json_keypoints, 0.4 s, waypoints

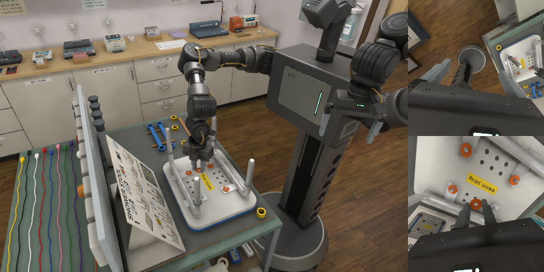R 545 -100 127, -1 0 -100, -52 86 0, 26. L 301 280 437, 0 0 -100, 64 -76 0, 110. Base. Camera 937 553 876, -43 -67 -61, -84 54 -1
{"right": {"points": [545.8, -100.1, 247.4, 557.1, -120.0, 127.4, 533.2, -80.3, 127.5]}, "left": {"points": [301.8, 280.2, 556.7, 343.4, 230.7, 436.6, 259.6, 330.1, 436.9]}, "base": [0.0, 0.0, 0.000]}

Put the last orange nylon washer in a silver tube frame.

{"right": {"points": [575.9, -26.4, 219.9, 581.4, -35.4, 99.9, 570.7, -17.5, 99.9]}, "left": {"points": [302.1, 280.3, 556.6, 343.6, 230.7, 436.5, 259.8, 330.1, 436.8]}}
